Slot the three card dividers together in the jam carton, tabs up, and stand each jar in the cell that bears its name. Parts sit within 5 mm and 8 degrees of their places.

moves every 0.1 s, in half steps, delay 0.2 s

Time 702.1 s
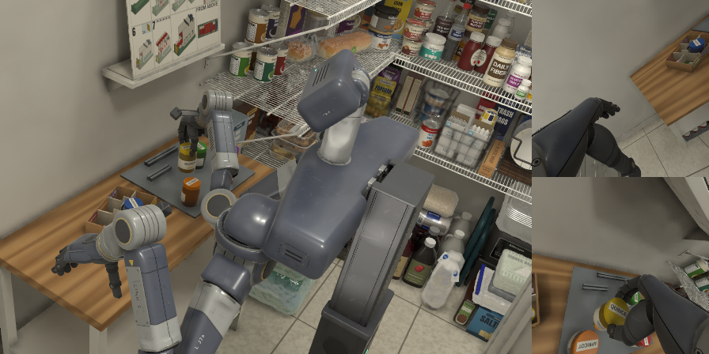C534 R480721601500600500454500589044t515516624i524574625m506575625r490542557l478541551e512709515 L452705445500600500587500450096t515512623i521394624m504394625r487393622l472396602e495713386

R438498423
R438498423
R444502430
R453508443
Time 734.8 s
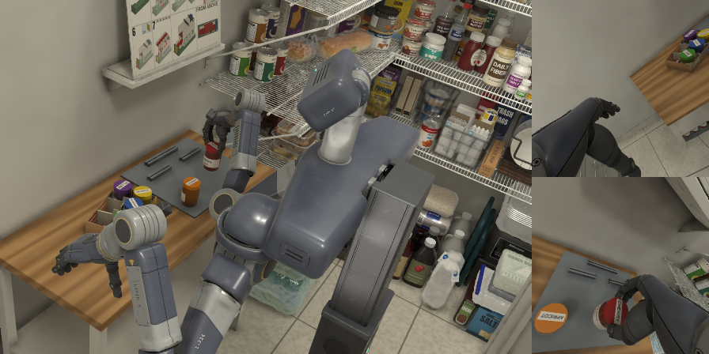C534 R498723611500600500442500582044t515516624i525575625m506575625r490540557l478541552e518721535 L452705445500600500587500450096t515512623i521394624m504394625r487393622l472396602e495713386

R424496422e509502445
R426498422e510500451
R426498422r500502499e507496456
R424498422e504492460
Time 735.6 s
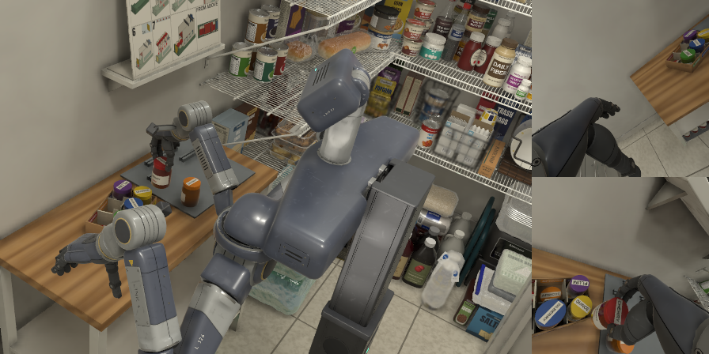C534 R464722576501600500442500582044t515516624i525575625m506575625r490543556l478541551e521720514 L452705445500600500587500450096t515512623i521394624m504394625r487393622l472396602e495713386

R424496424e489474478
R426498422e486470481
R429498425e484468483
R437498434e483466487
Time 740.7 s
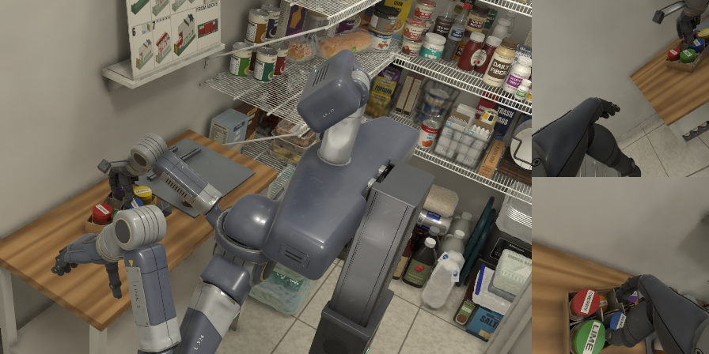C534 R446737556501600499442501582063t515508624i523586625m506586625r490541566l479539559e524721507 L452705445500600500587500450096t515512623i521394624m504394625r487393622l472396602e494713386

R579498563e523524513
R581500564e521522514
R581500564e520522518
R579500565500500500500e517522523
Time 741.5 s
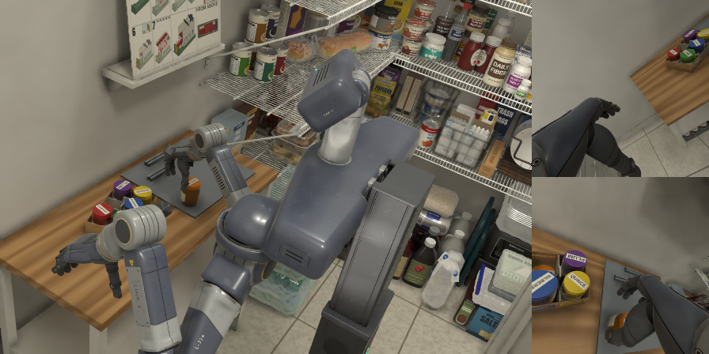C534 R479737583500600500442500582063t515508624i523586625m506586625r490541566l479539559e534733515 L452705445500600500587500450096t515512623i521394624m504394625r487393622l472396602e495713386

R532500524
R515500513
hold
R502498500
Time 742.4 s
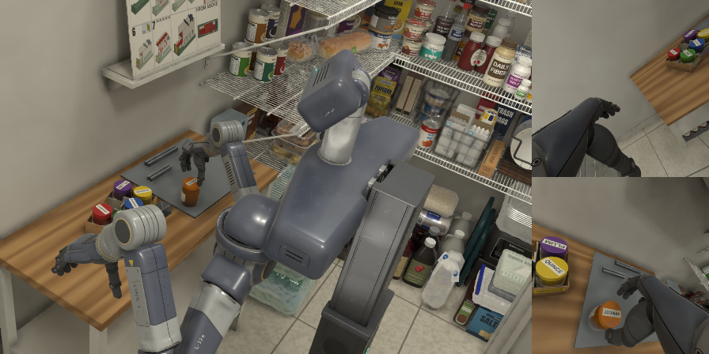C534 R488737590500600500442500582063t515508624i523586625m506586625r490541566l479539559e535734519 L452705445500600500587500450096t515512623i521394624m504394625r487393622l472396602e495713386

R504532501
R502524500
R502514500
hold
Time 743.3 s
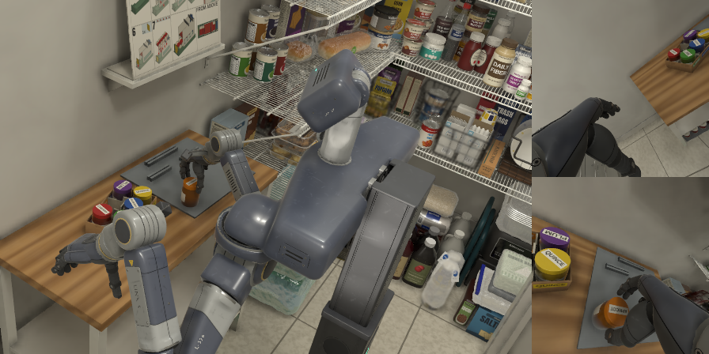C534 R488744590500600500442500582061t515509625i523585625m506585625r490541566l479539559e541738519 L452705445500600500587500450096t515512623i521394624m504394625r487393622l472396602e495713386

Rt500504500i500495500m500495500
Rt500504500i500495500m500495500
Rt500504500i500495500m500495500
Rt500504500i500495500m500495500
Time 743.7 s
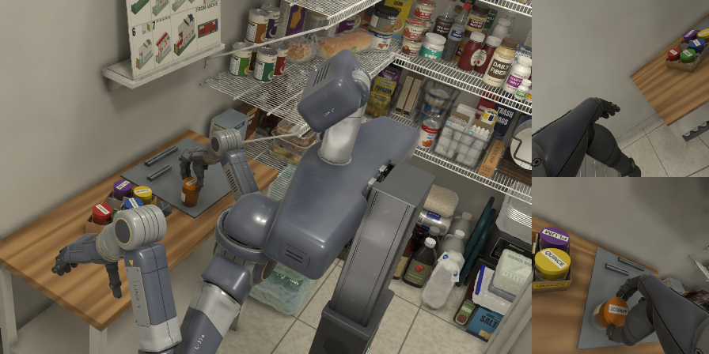C534 R488744590500600500442500582050t515514625i523579625m506579625r490541566l479539559e541738519 L452705445500600500587500450096t515512623i521394624m504394625r487393622l472396602e495713386

Rt500505499i500498500m500497499
Rt501515498i500494499m500494498r500500497l500500498
Rt501525495i499490498m500490497
R502488502t502526495i499489498m500489497l501500497
R502470502t502527494i499487498m500486497r500500497
R498454498i499486497m500486496l501501498
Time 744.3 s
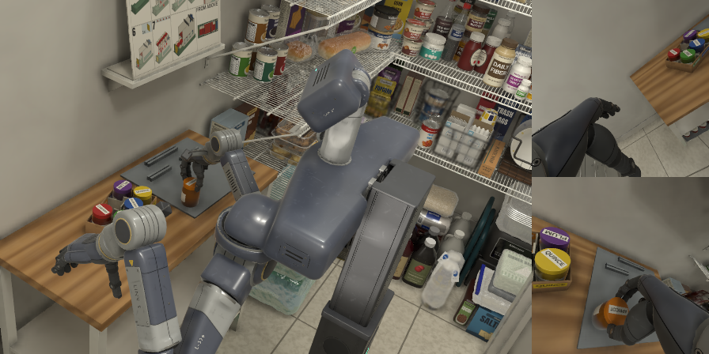C534 R488744590500600500442500582045t515516624i524576625m506576625r490541564l478539558e541738519 L452705445500600500587500450096t515512623i521394624m504394625r487393622l472396602e495713386

R492440493r500500497l501501498
R483438487r499500497l500500498
R471442482l500500498e453462492
R458450474r500501497l500500498e458462487
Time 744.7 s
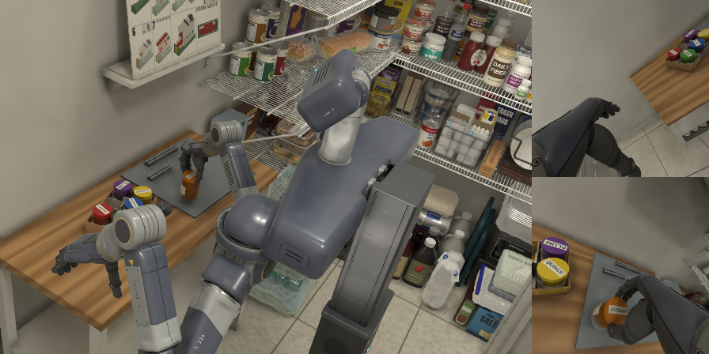C534 R487735590500600500442500582044t515517625i524575625m507576625r491541561l479540555e534734519 L452705445500600500587500450096t515512623i521394624m504394625r487393622l472396602e495713386

R446458467e464464485
R436468461t503527493r500501498l500501498e472470484
R427478454e478472482
R420486452e480472482
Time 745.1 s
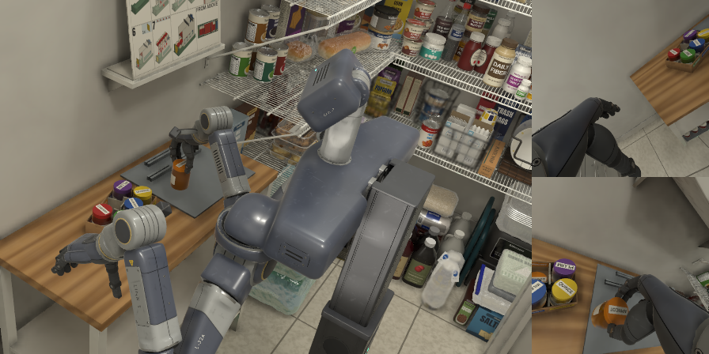C534 R476724583500600500442500582044t515517625i525575625m507575625r490541557l479540553e523724516 L452705445500600500587500450096t515512623i521394624m504394625r487393622l472396602e495713386

R415492449r500501499l500501499e482472483
R413496447e481472486
R413498447500500502500e479468488
R418496450e477466491
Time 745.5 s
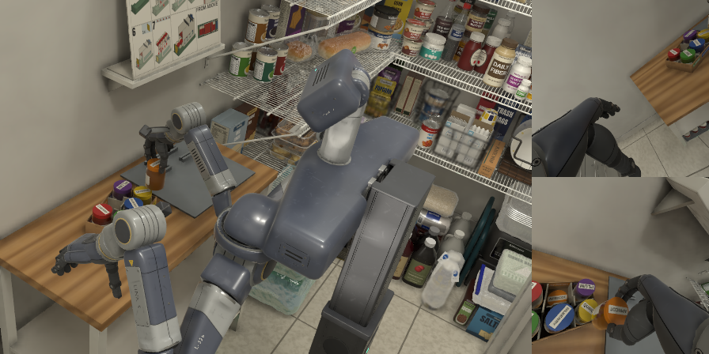C534 R460722574500600500442500582044t515517624i525575625m507575625r490542556l478541551e520719513 L452705445500600500587500450096t515512623i521394624m504394625r487393622l472396602e495713386

R427496456
R446502467
R467508481
R486510491
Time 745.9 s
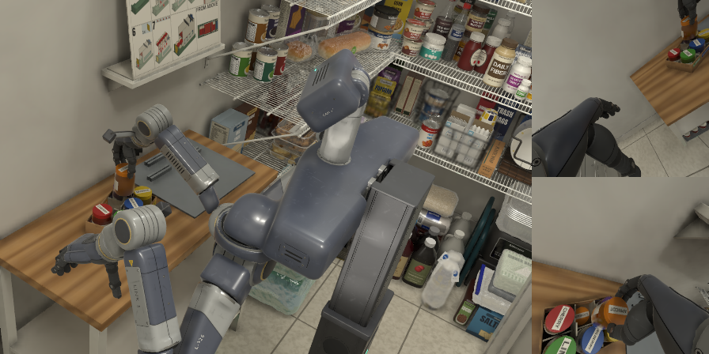C534 R440722562500600500442500582044t516517624i525575625m507575625r490542556l478542551e515711511 L452705444500600500587500450096t515512623i521394624m504394625r487393622l472396602e495713386

hold
R502498500
hold
hold
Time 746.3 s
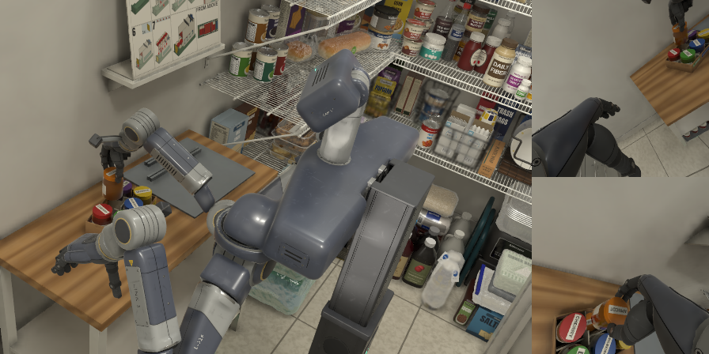C534 R436724560500600500442500582044t516517624i525575625m507575625r490542556l478542551e515711511 L452705445500600500587500450096t515512623i521394624m504394625r487393622l472396602e495713386

R504514499
R504532499500500498500
R504536499t504527493i497487497r499501500
R504530501
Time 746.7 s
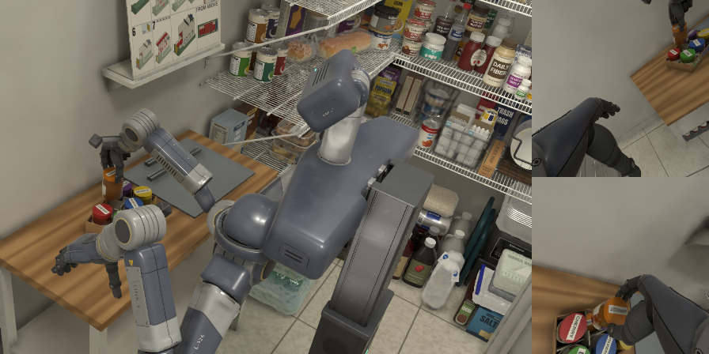C534 R436726559500600500442500582044t516517624i525575625m507575625r490542556l478542551e516713511 L452705444500600500587500450096t515512623i521394624m504394625r487393622l472396602e495713386

R504528501
R504530501
R502534502t501526494
R502544502
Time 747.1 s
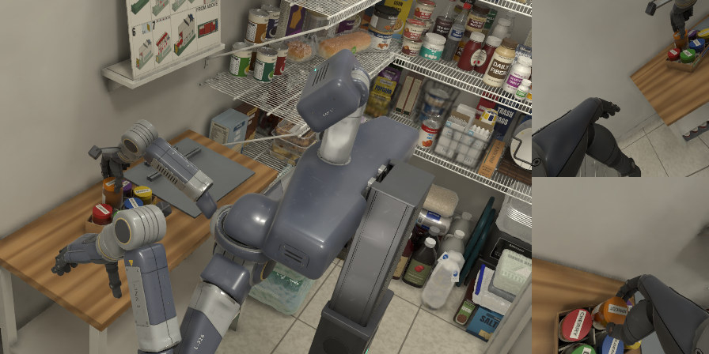C534 R436733559501600500442500582044t518517624i523576625m506575625r490543556l478542551e517715512 L452705445500600500587500450096t515512623i521394624m504394625r487393622l472396602e495713386

R502554500
R501558494t501526494i500485498
R502552489
R501552485
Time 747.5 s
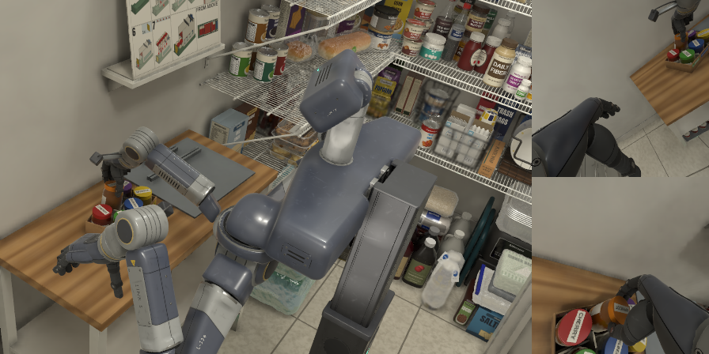C534 R436738562499600501443499582044t513519623i523577625m506579626r490543556l478542551e519718513 L453705445500600500587500450096t515512623i521394624m504394625r487393622l472396602e495713386

R497542484
hold
hold
hold
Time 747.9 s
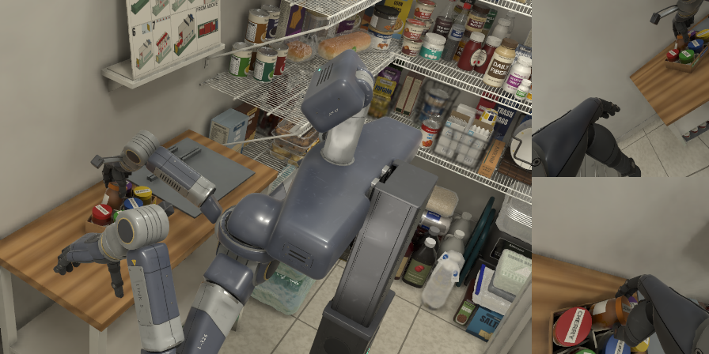C534 R437740562499600501444499583043t507521622i524576625m506582626r490543556l478542551e519719514 L453705445500600500587500450096t515512623i521394624m504394625r487393622l472396602e495713386

R497530488
R498522492
R501514494e507504492
R501504496
R502496498
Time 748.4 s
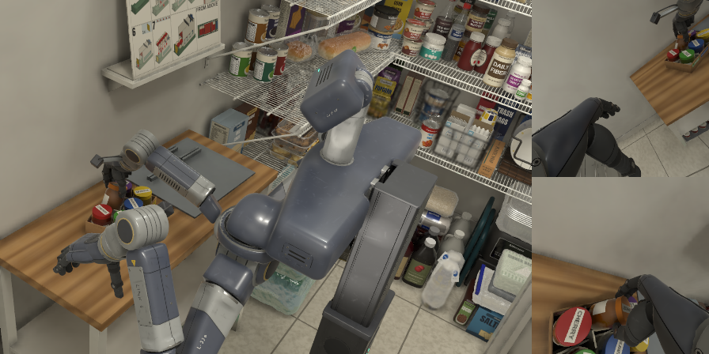C534 R437740562500600500443500582043t508521622i525575625m506582626r490543556l478542551e519718513 L453705445500600500587500450096t515512623i521394624m504394625r487393622l472396602e495713386

R504490501
R507484503t507524495i497488497
R505480505t505526494i498490498m500485496
R505484503
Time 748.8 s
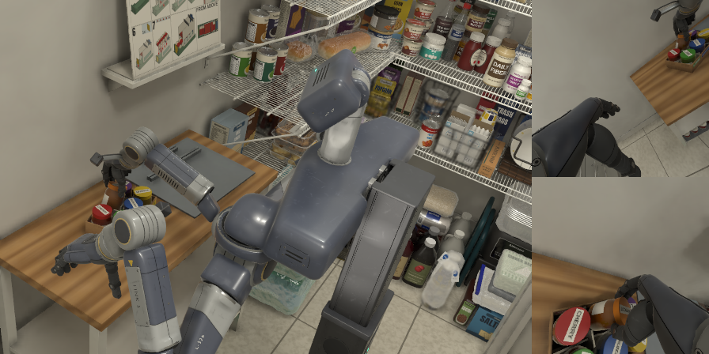C534 R437738562501600499442501582043t510518623i525573625m506579626r490543556l478542551e519718513 L452705444501600500587500450096t515512623i521394624m504394625r487393622l472396602e495713386

Rt502528493m500487497
hold
R502496502t501527493
hold
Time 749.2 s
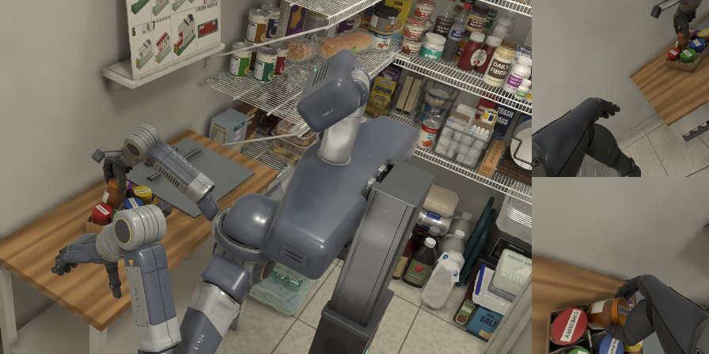C534 R438736563501600500442500582043t512518624i525573625m506578626r490543556l478542551e519717513 L452705445500600500587500450096t515512623i521394624m504394625r487393622l472396602e495713386

hold
R502496498506498499500t501527494
R498494492513494495500
R497492486518490490500
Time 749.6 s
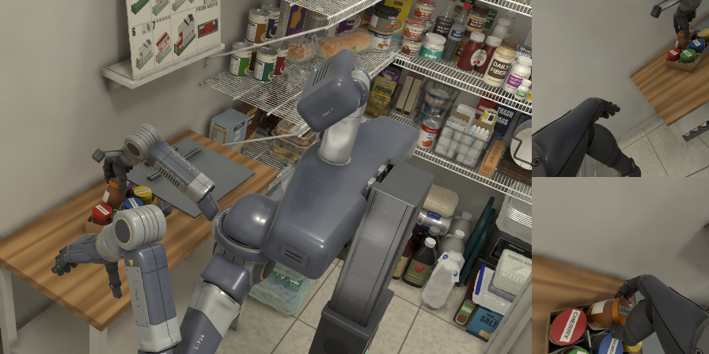C534 R438736563501600501442500582043t511518624i525573625m506578626r490543556l478542551e519717513 L452705445500600500587500450096t515512623i521394624m504394625r487393622l472396602e495713386

R495490487524488487500
R495490485526486488500
R496492482528486488500
R496496482526488486500
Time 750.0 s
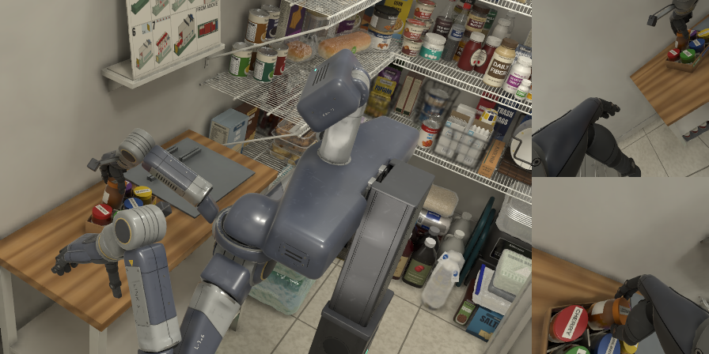C534 R436735561508598517436492576043t509518624i525573625m506579626r490543556l478542551e519718512 L452705445500600500587500450096t515512623i521394624m504394625r487393622l472396602e495713386

R497496486524488489500
R500496490517492492500t502526493
R503498493509494496500
hold
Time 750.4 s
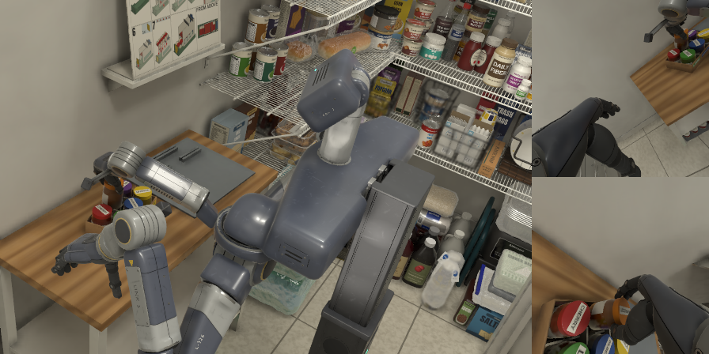C534 R435734558514593534429485569043t509518624i525573625m506579626r490543556l478542551e520718512 L452705445500600500587500450096t515512623i521394624m504394625r487393622l472396602e495713386

R502498500502500500500
hold
hold
hold
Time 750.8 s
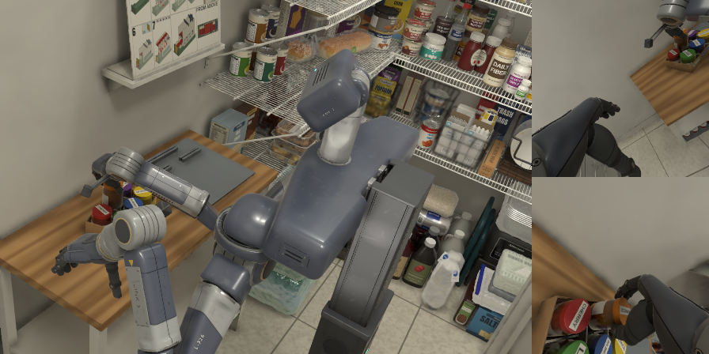C534 R435734557515591539427484566043t509519624i525573625m506579626r490543556l478542551e520719512 L452705445500600500587500450096t515512623i521394624m504394625r487393622l472396602e495713386

R504500501500500500500
R504504501502500500500t501526493
R504506499
R504508499
R502508500
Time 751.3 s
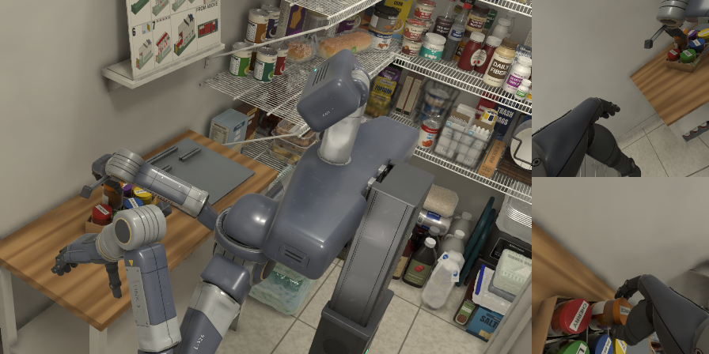C534 R435734557515591539427484566043t508519624i525573625m506579626r490543556l478542551e520719512 L452705445500600500587500450096t515512623i521394624m504394625r487393622l472396602e495713386

R502510500
R504510501
R504510501
R502508502
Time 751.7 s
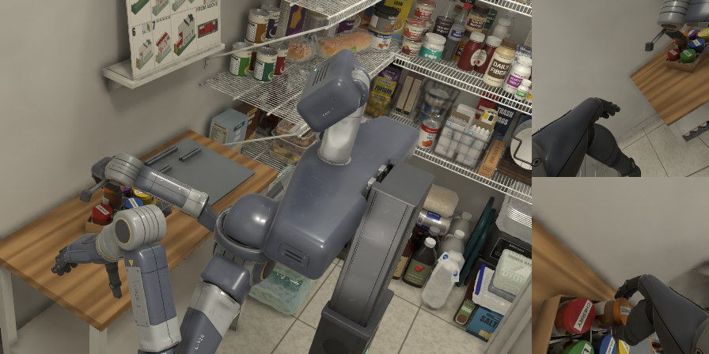C534 R435737557515591540427484566042t507519623i525573625m506579626r490543556l478542551e521720513 L452705445500600500587500450096t515512623i521394624m504394625r487393622l472396602e495713386

R502508502
R502508502
R502508500t505526493i498491498
R504508499
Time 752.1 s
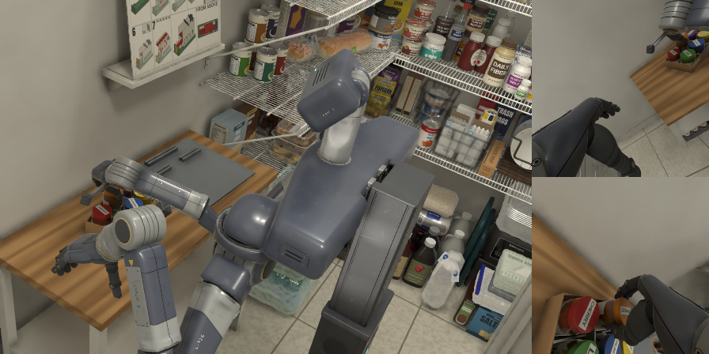C534 R435739557515591540427484566042t507519623i525573625m506579626r490543556l478542551e522721513 L452705445500600500587500450096t515512623i521394624m504394625r487393622l472396602e495713386

R504508501
R504508501
R502510502
R502510500
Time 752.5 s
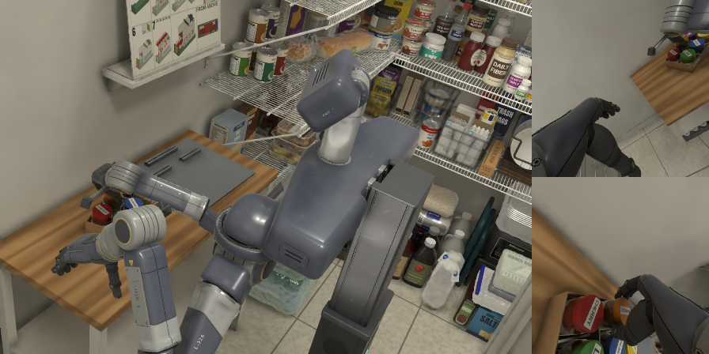C534 R435742558515591540427484566042t508519623i525573625m506579626r490543556l478542551e522722513 L452705445500600500587500450096t515512623i521394624m504394625r487393622l472396602e495713386

R502508500
R502508500
R504508501
R504508501
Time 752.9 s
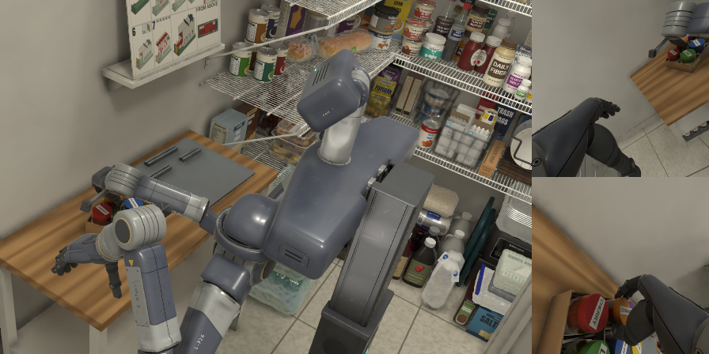C534 R435745557515591539427484566042t508519623i525573625m506579626r490543556l478542551e523723514 L452705445500600500587500450096t515512623i521394624m504394625r487393622l472396602e495713386

R504508501e501498494
R504510501t504524494i498490498m500484497
hold
R504504501
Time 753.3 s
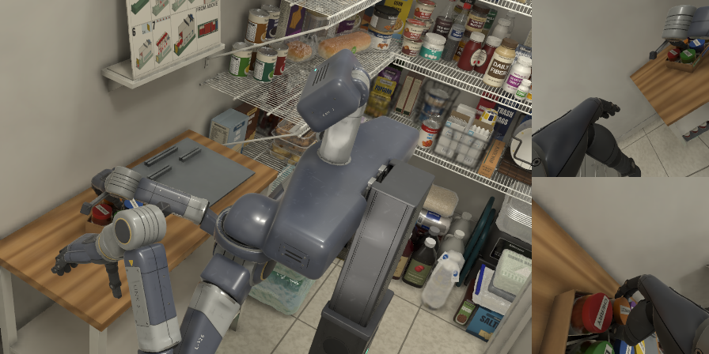C534 R435747558515591539427484566042t508520623i525574625m506580626r490543556l478542551e523723513 L452705445500600500587500450096t515512623i521394624m504394625r487393622l472396602e495713386

hold
hold
R502498502
hold
hold
